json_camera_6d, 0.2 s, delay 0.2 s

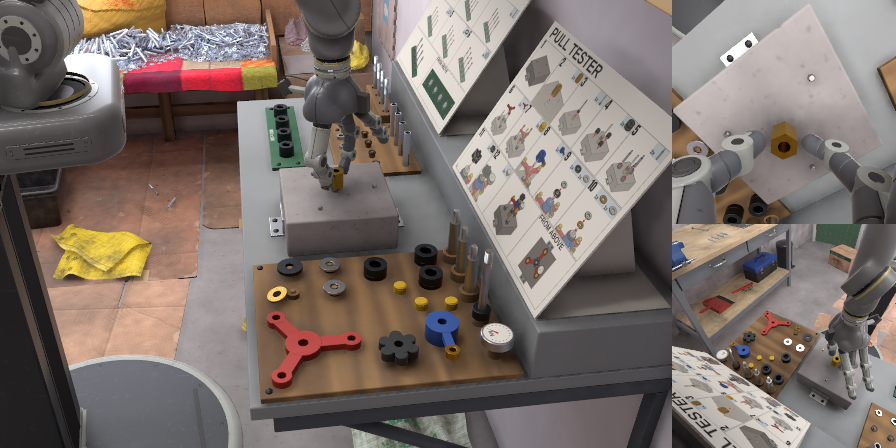R -1 -95 1264, 3 83 55, 50 -49 71, 35, tips 0 -30 176, 30 121 160, 0 28 178, -30 124 157. Camera 716, 0 -84 -55
{"arm": {"position": [-0.001, -0.095, 1.264], "rotation": [-0.866, -0.257, 0.429, 0.500, -0.490, 0.714], "gripper": 0.035, "thumb": [0.000, -0.030, 0.176], "index": [0.030, 0.121, 0.160], "middle": [0.000, 0.028, 0.178], "ring": [-0.030, 0.124, 0.157]}}

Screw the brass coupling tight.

{"arm": {"position": [-0.001, -0.095, 1.264], "rotation": [-0.938, 0.209, -0.275, -0.345, -0.531, 0.774], "gripper": 0.035, "thumb": [0.000, -0.031, 0.176], "index": [0.030, 0.125, 0.156], "middle": [0.000, 0.028, 0.178], "ring": [-0.030, 0.124, 0.157]}}
